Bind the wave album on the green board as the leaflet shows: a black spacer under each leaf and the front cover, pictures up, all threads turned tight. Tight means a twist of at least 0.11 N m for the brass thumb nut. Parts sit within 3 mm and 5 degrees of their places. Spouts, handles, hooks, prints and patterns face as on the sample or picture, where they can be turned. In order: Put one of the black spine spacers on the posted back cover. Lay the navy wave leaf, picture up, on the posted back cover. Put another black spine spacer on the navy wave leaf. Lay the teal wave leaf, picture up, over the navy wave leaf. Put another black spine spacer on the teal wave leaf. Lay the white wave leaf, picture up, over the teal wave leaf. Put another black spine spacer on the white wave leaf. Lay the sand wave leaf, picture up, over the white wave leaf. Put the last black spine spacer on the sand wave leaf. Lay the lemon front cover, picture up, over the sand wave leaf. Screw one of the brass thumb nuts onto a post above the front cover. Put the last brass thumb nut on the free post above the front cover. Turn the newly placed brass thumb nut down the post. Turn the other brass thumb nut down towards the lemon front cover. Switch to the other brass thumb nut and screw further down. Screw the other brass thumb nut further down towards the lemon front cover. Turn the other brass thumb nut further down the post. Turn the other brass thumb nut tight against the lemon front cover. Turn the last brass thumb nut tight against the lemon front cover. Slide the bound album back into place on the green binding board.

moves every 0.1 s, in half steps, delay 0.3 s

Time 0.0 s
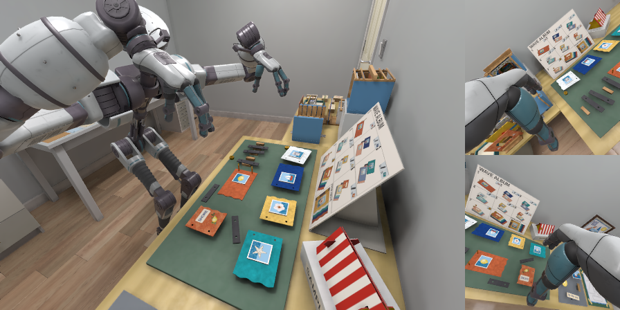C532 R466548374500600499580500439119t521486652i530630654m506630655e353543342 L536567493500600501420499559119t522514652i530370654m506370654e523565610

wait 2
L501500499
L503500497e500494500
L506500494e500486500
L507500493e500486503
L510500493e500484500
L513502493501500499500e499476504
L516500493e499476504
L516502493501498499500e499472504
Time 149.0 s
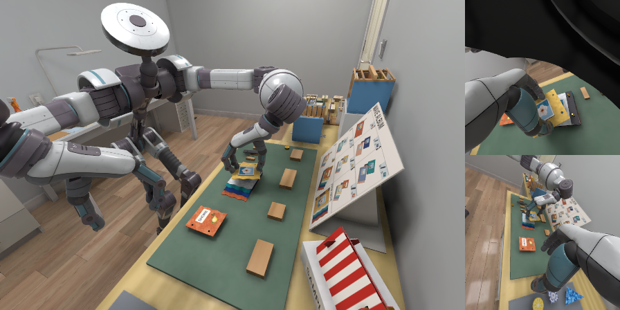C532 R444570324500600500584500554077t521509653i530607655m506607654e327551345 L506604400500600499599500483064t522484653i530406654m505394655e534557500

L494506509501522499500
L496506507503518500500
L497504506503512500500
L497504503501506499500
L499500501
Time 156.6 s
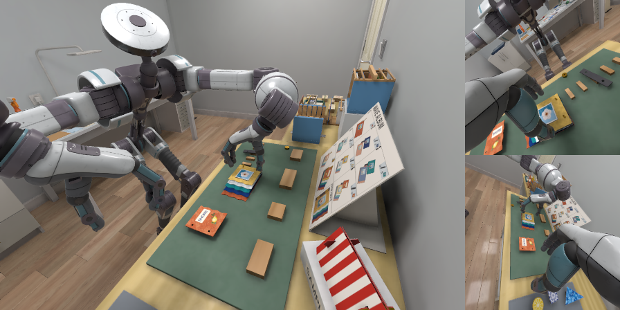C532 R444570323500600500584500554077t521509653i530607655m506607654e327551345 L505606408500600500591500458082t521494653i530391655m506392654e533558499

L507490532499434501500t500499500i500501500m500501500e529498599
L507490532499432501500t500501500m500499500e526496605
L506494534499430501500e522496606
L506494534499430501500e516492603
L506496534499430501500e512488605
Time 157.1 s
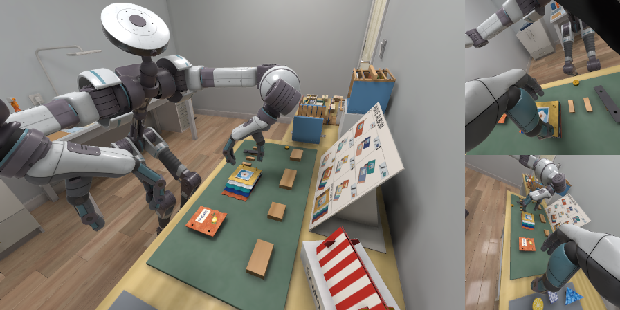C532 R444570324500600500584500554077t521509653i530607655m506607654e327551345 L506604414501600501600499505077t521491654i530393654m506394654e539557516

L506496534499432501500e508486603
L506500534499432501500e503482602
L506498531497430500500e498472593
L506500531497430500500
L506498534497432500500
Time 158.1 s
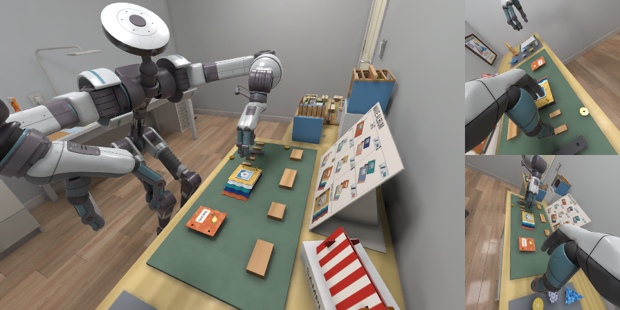C532 R444570324500600500584500554077t521509653i530607655m506607654e327551345 L509603431500600500530500596077t521490654i530394655m506393654e541547563

L506502531500430500500e496492518
Re500502500 L506502531500430500500e497494506
L506502531500430500500e500494492
L506504531500432500500e501494482
L506508531501432499500e506494472
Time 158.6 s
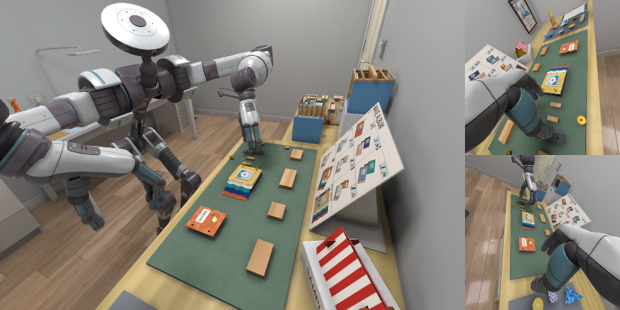C532 R444570324500600500584500554077t521509653i530607655m506607654e327551345 L510603439500600500469500595077t521490654i530394655m506393654e539542573

L506508531501434499500e505488463
L506508528501436499500
L503508525501444499500
L503510523503452500500
L503508517503462500500e503492460
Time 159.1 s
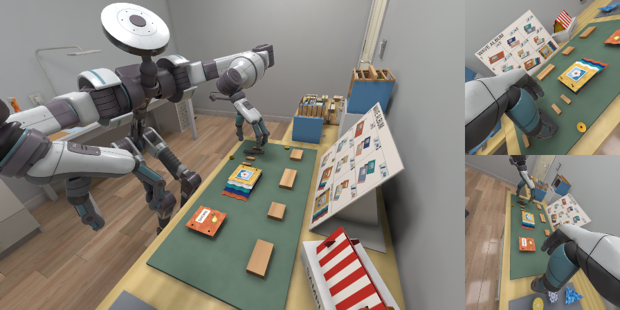C532 R444570324500600500584500554077t521509653i530607655m506607654e327552345 L511604447499600499421500562077t521490654i530394655m506393654e539540569

L503506514504470499500
L501504510504480499500
L500506506503488500500
hold
L501500501500498500500
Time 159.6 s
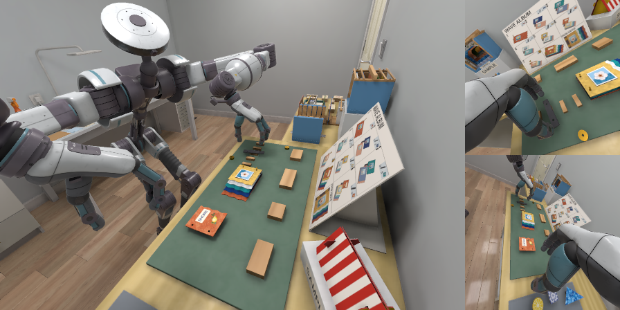C532 R444570324500600500584500554077t521509653i530607655m506607654e327552345 L512606452500600499405501530077t521490654i530394655m506393654e540539561

hold
L499500501
hold
hold
L506506497
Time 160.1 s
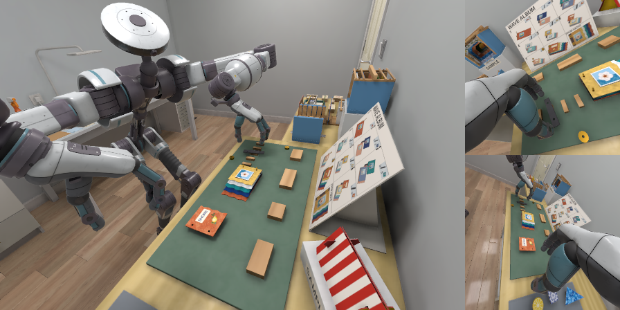C532 R444570324500600500584500554077t521509653i530607655m506607654e327552345 L512606453500600499403500526077t521490654i530394655m506393654e541540560

L510514493501498501500
L514524491
L514530489500498500500
L510530493
L504528496
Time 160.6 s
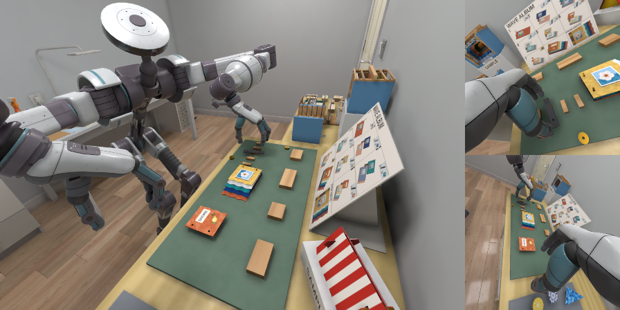C532 R444570324500600500584500554077t521509653i530607655m506607654e327552345 L513608452500600500403500525077t521490654i530394655m506393654e541540559

L501524499e500506494
L500522500
L500514500
L500508500
L500504500
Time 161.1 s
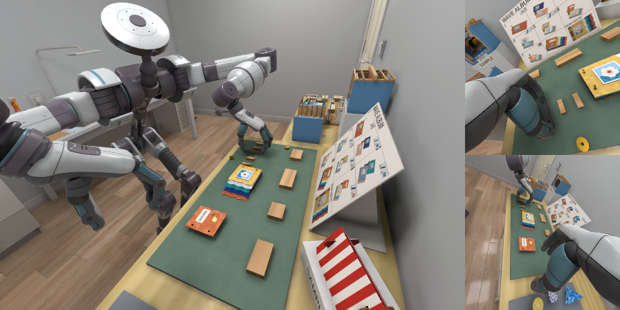C532 R444570324500600500584500554077t521509653i530607655m506607654e327552345 L515615451500600500403500525077t521490654i530394655m506393654e541544558

hold
Li500499500
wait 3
L503502500t500500499
hold
hold
L500504500
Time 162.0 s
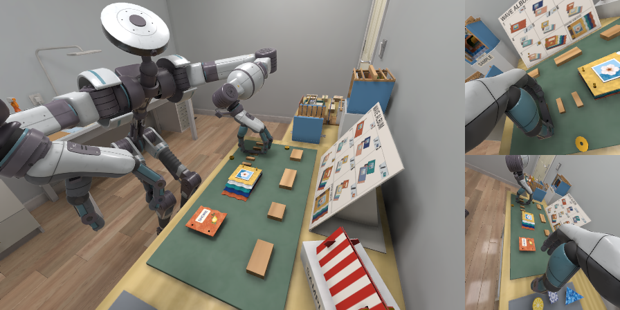C532 R444570324500600500584500554077t521509653i530607655m506607654e327552345 L515617451500600500403500525077t521490653i530393655m506393654e541545557

Li501500499
hold
Lt500500501
Lt500496501i500503500m500502500
L500502500t500492501i499506501m500505500
Lt500489500i499510501m500509500
Lt500489500i500512501m500501500
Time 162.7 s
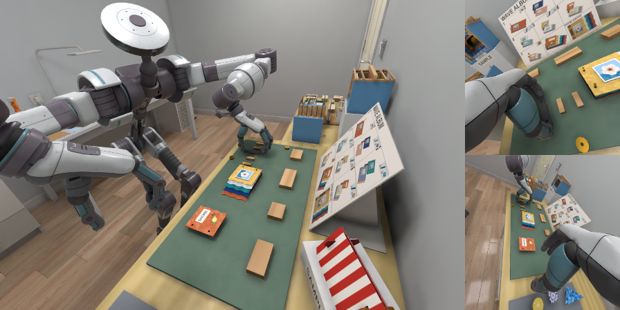C532 R444570324500600500584500554077t521509653i530607655m506607654e327552345 L516617451500600500403500525077t521491653i530394654m506393654e541545558

Lt500497500i500499500m500498500
Li500502500m500501500
Lt501492499i500505499m500504499
Lt501489499i500508499m500505499
hold
hold
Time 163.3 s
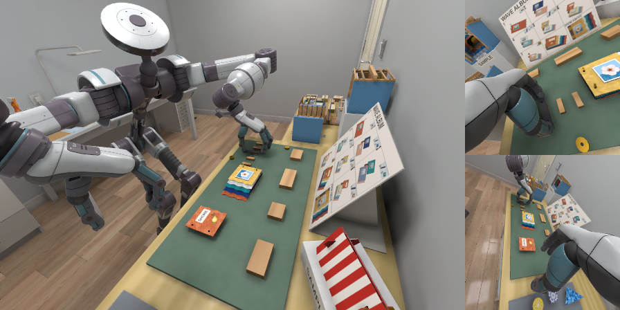C532 R444570324500600500584500554077t521509653i530607655m506607654e327552345 L515617451500600500403500525069t521486653i530399655m506395655e541545558

L500500500
L500496500
L500488500
L500478500
L500470500
L500466500
L500472500
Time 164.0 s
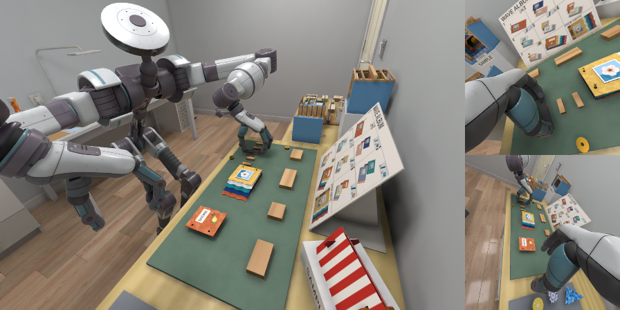C532 R444570324500600500584500554077t521509653i530607655m506607654e327552345 L516616451500600500403500525069t521487653i530399655m506395654e541545558

L500480500
hold
hold
hold
L499496493e500492492
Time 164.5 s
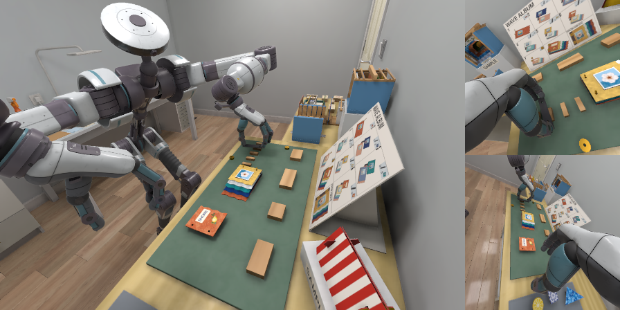C532 R444570324500600500584500554077t521509653i530607655m506607654e327552345 L516609451500600500403500525069t521487653i530399655m506395654e541542559

L497492486500502500500e499484484
L494486475500506500500e498484476
L493482462500508500500
L490480445500512500500
L486482432500514500500
